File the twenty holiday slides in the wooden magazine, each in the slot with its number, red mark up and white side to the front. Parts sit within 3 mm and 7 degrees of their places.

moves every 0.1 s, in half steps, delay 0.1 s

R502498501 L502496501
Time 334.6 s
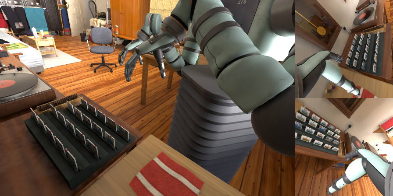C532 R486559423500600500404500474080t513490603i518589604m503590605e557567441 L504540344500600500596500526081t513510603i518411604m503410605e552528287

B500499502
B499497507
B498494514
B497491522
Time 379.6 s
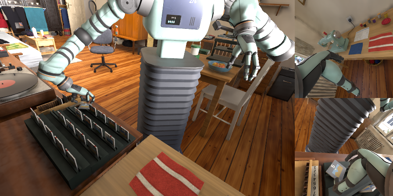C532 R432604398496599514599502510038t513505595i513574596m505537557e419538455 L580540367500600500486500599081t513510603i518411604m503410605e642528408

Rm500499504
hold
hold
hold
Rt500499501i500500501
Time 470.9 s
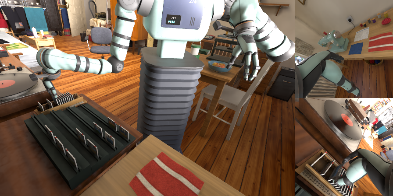C532 R397596398509599494423511563031t513509605i513567605m505538553e464567437 L580540367500600500486500599081t513510603i518411604m503410605e642528408

R506508497510498510500
R506514497507500508500
R505518499503500506500
R504518500502500504500
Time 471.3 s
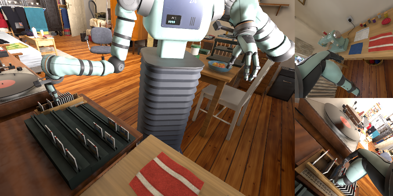C532 R398599397501600500423501563031t513509605i513567605m505538553e465567438 L580540367500600500486500599081t513510603i518411604m503410605e642528408

hold
R501500503
hold
hold
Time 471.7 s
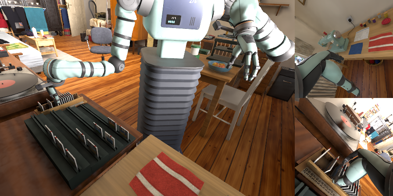C532 R398601397500600501423499563031t513509605i513567605m505538553e465567439 L580540367500600500486500599081t513510603i518411604m503410605e642528408

R502498501t501507500i500494500
Rt500502500i500498500
Rt500499500i500501500
R499494502t500498500i500501500
R499488502t500498500i500502500
R502482501t500497500i500502500
R502476501t500495500i500506500m500500501
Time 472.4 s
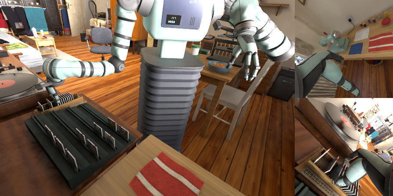C532 R398600397500600501423499563034t513507605i512569605m505538553e465567438 L580540367500600500486500599081t513510603i518411604m503410605e642528408

R503470499500496500500t500497500m500499505
R509474489499478497500m500498506e492500514
R515482474496458495500m500499506e482500536
R517484462495440493500m500500505e472496544
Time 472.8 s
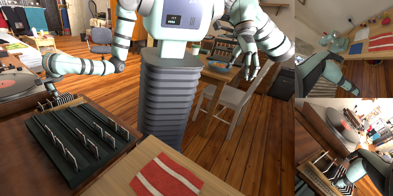C532 R400595395501600501416501554039t512503605i512574605m505536557e463567441 L580540367500600500486500599081t513510603i518411604m503410605e642528408

R521482455496426491500m500501504e461490547
R524480449497422489500e453486545
R524482449499422490500e446482538
R525484448499420490500e441476531
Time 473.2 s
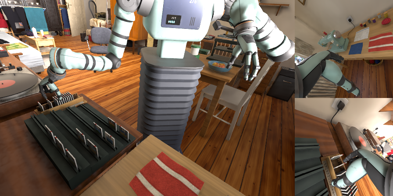C532 R404592386507600501401507509040t513503605i512575605m505537562e457565448 L580540367500600500486500599081t513510603i518411604m503410605e642528408

R525484448499420490500e440472523
R526484450500420493500e438468515
R526486450500420496500
R527486449499420497500
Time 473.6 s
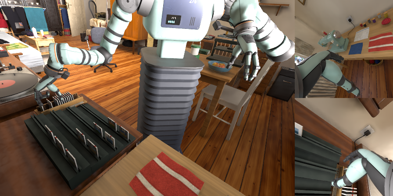C532 R410589374510599508414513451040t513503605i512575605m505537562e444559453 L580540367500600500486500599081t513510603i518411604m503410605e642528408

R525486448499422497500
R527486449498422499500
R527486449496420500500
R526486450494420499500
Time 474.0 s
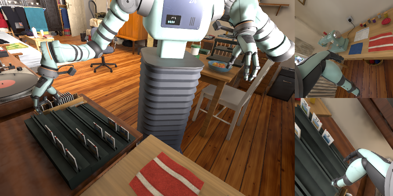C532 R415587363505599513456514411040t513503605i512575605m505537562e432552450 L580540367500600500486500599081t513510603i518411604m503410605e642528408

R526486450492422498500e475476460
R526488450492420498500e485482450
R526492450490420497500e489484443
R525496452490424497500e494486434
